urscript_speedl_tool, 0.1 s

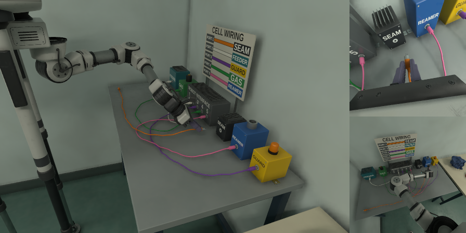R 119 499 824, 71 70 8, 11 0 -99, 13. Base. Camera 583, 1 48 88, 100 -3 0

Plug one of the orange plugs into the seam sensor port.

speedl(in_tool([0.040, -0.048, 0.124, 0.32, -0.03, -0.30]), a=5)
rq_move(255)
set_base([0.000, 0.000, 0.00])
